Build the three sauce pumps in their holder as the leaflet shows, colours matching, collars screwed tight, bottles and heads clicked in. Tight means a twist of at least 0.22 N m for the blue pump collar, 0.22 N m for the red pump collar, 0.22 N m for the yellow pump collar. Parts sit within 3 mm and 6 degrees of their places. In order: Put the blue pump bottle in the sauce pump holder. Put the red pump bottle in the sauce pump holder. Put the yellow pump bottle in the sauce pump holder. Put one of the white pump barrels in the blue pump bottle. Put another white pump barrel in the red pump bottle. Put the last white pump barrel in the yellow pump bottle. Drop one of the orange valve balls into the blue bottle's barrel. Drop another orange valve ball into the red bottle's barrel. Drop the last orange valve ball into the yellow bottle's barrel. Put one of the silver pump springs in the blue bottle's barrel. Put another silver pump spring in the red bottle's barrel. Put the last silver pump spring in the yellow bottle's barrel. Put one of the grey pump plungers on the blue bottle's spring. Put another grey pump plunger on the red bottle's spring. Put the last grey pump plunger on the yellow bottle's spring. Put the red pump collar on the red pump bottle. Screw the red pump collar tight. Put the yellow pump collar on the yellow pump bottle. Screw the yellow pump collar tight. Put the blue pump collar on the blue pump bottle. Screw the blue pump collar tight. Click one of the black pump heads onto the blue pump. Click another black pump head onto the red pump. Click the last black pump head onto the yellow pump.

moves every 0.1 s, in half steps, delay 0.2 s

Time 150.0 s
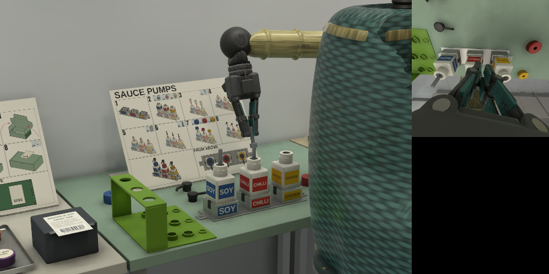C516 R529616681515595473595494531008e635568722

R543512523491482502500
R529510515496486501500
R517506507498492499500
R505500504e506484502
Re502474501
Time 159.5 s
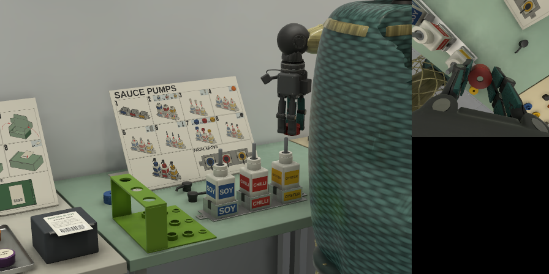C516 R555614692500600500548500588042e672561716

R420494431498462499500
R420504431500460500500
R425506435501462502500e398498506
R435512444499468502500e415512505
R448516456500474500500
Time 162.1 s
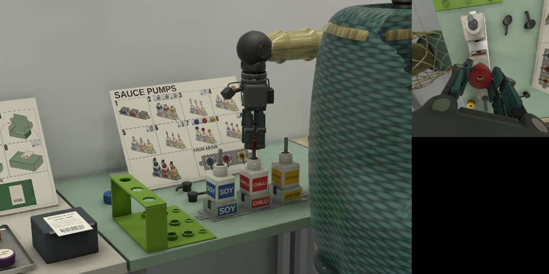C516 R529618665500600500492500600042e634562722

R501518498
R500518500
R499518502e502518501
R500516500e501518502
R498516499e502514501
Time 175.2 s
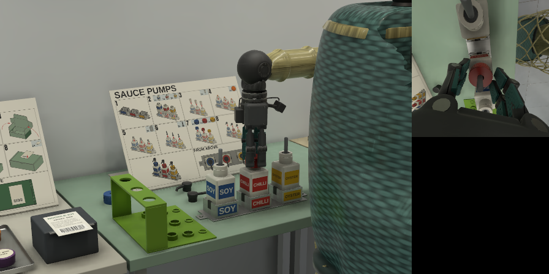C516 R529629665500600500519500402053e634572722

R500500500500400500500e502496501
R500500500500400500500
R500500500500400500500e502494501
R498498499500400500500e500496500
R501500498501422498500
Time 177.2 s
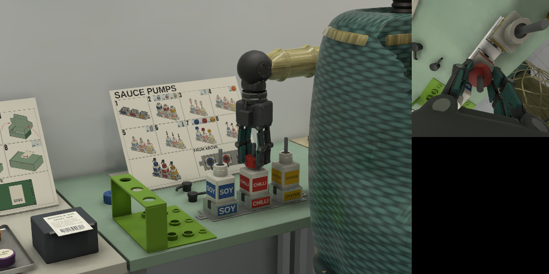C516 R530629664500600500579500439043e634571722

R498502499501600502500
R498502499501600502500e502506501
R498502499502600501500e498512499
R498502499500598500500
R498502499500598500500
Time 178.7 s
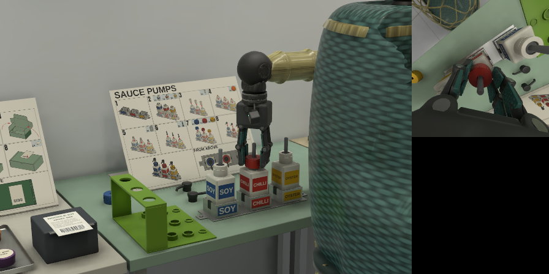C516 R530629664500600501409500542043e634576721

hold
R500500500500504500515
hold
hold
hold
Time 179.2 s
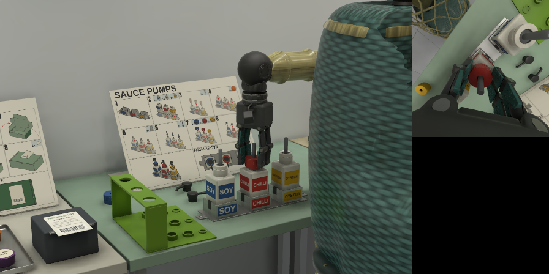C516 R530629664500600500416500554046e635576721

hold
R501486498500498500500
R502468499500494500500e505488504
R514442502500482500500e512476501
R527420506500468500500e529462502
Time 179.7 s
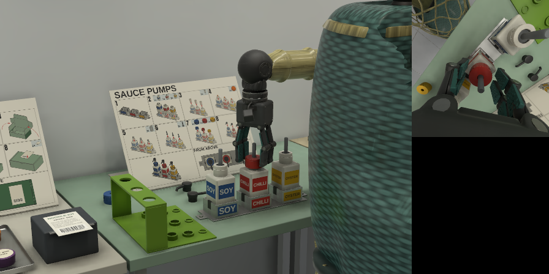C516 R530627664500600500416499554058e635575721

R539422509500454500500
R550446508499442498500
R555470512499432498500e557488496
R559490513500428500500e566502494
R561506511500426500500
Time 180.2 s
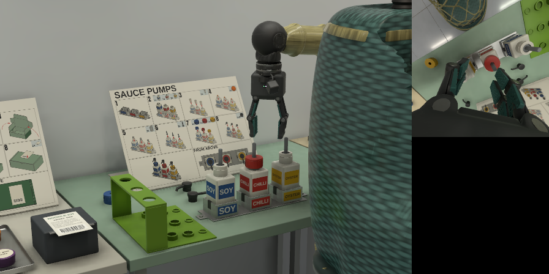C516 R539610666500600500401500516058e643567721

R561516511501426498500e568516488
R559528513501428498500e571524485
R559540513501426498503e573526484
R559548513501426498500e578528481
R561552513500426500500e576528474
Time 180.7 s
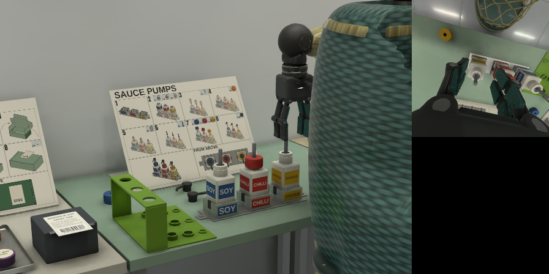C516 R554613669499600500411500455058e663570718

R559552513500426500500e577518472
R561558511501426498500e575522470
R559556513501428498500e576518468
R561560513500426500500e580516460
R559560511500426500500e578514460
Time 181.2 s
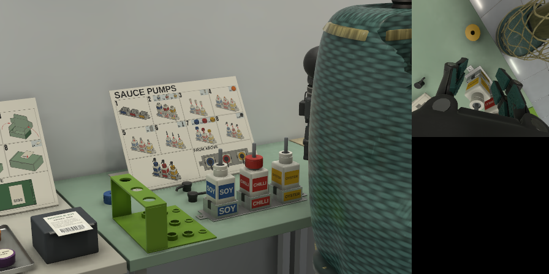C516 R571628673500600500462500408061e684577711

R559558511501428498500e569508462
R551552510501436498500e560506465
R543542510500446500500e551502467
R533534507500458500500e539502474
R524524505500470500500e526504480
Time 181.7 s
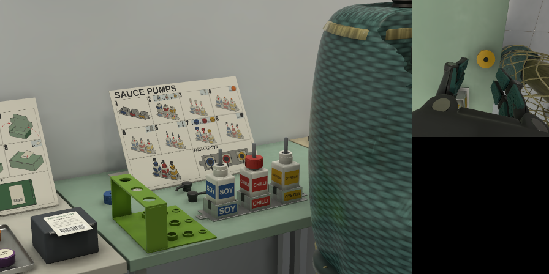C516 R588645676500600500532500405061e704580700

R514514502500482500500e516502488
hold
R500500500
hold
hold
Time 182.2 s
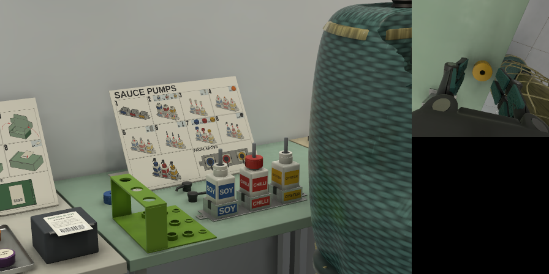C516 R593649677499600500550500414061e711580696

R504514495
R507526491
R504528493
R501524498502498499500
R498516499
R498508499500500500500
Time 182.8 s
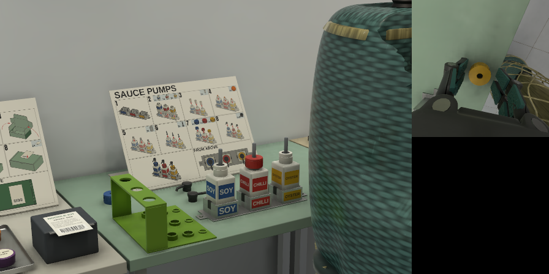C516 R594654676500600500550500414061e711581695

hold
hold
R500498500500500500460
R500498500500500500460
R500500500500500500460
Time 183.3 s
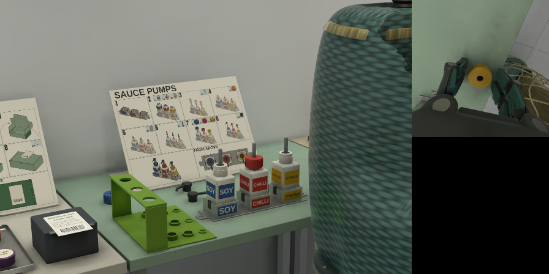C516 R594656676500600500551500414060e710582695

R498500499500500500490
R498500499500500500490
R500500500500500500490
R501500498
hold
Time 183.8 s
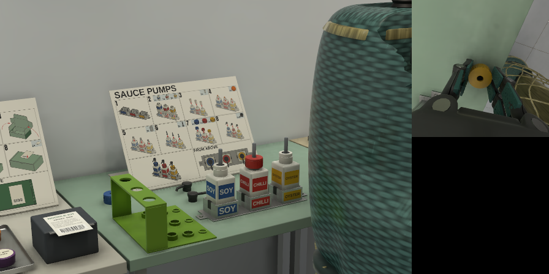C516 R593656676500600500551500414042e711582695

hold
hold
hold
R494482500500494500500
R487460501500484500500
R473440501500464500500e476486518
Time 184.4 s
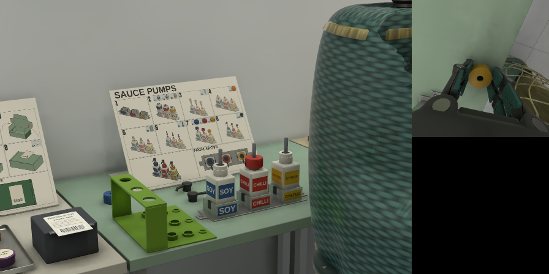C516 R594656676500600500551500414042e711582695

R459426499500444500500e456482529
R450422500501432498500e445476538
R448424502501428498500e439474539
R448426500498426499500e440474535
R448426500498426499500e443472534
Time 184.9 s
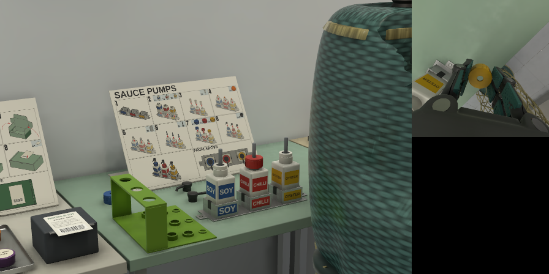C516 R585640676499600500580501441042e702577702

R448426500500428500500e441470531
R446426501500428500500e439470530
R446432499500426500500e436468527
R448438500500426500500e437474526
R448450500500426500500
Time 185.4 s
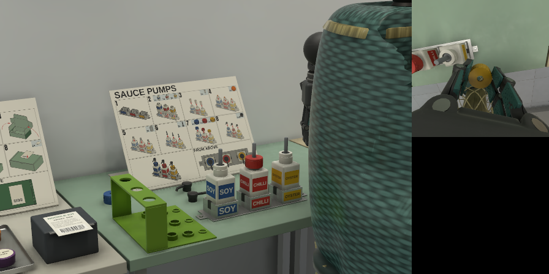C516 R571619677500600500600500506042e686569711

R448468502500428500500
R448482502500428500500e443500519
R449494502502426501500e442510515
R450504500502428501500
R452506499500430500500
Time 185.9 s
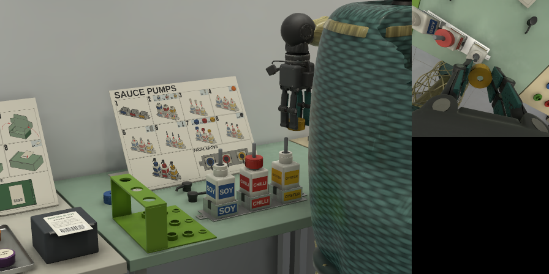C516 R557608677500600499572500569042e669564717

R456510500500440500500
R465516500500450500500
R475514501500462500500
R484510499499474502500
R490506499501486502500
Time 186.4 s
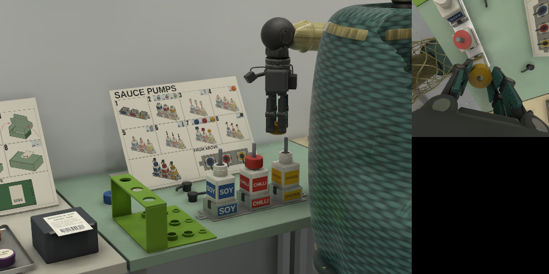C516 R544611678501600500516500599042e656566720

R496502499
Re496510501
hold
hold
hold
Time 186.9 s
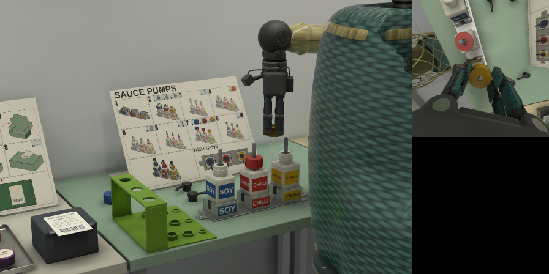C516 R543612678500600500507500600042e654567720

hold
R515502498500498500500
R532504499e531506494
R538502498e538510492
R534502499499500498500
R519502499
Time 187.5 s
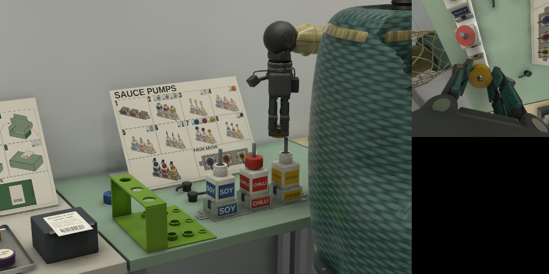C516 R547613677499600500506500600042e657568720

R507508498
R502514499
R500522500
R498524499
R498522499
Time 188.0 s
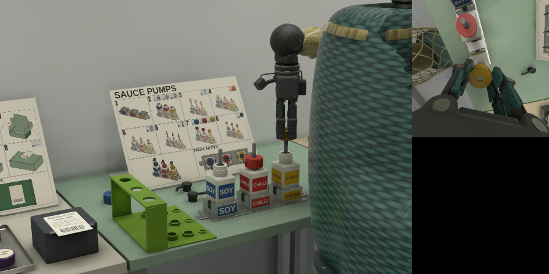C516 R551615677501600500506500600042e662569719

R500518500
R500516500500500500507
R498518499
R498520499
R499518498e498516499
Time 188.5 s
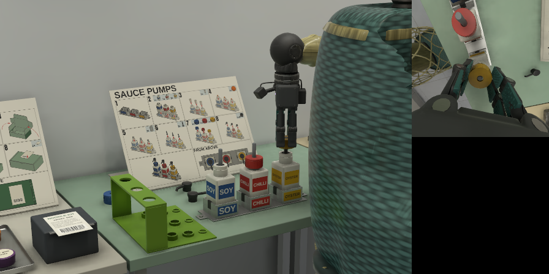C516 R551620677501600500506500600042e663571718

R499516498
R500514500
R500512500
R498512499
R498512499500500500510
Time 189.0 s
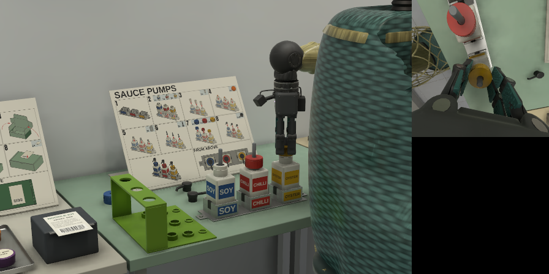C516 R551625677501600500506500600042e662575718

hold
R500506500
hold
hold
hold
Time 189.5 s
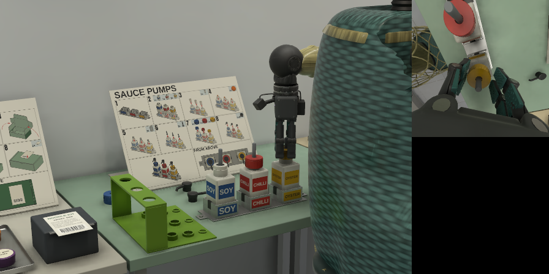C516 R551627677501600499506501600052e663576718

hold
R501498496
R502496494501500502487
hold
hold
hold
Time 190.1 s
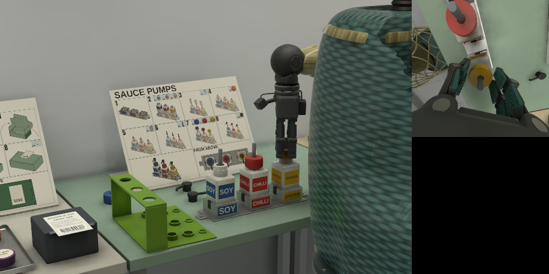C516 R551627677500600500506500600046e663575718

R499500498500506500500
R499502498500542500497
R499502498500582500497e500506500
R499502498500600500497
R499502498500604500497e498506501
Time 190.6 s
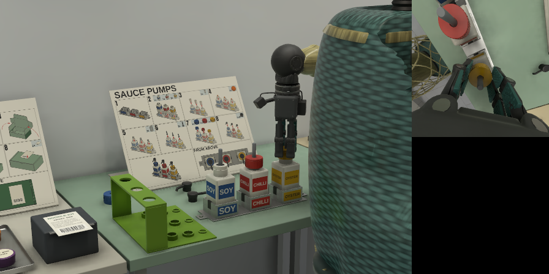C516 R551627677499600500519500598042e663575718

R499502498500604500497
R499502498499604502500e502506499
R499502498499602502500
R499502498499602502497e502506499
R499502498499604502500
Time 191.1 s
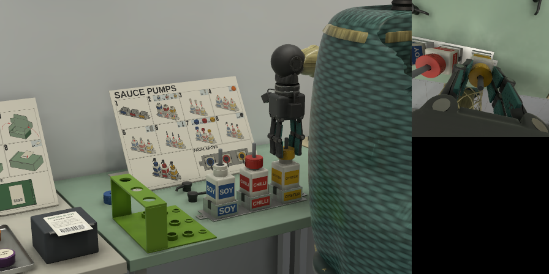C516 R551627677500600500595500531042e663576718

R499502498499604502500e498506499
R499502498499604502500
R497502497499602502500e500510500
R497502497499604502500
R497502497499602502497e504510499
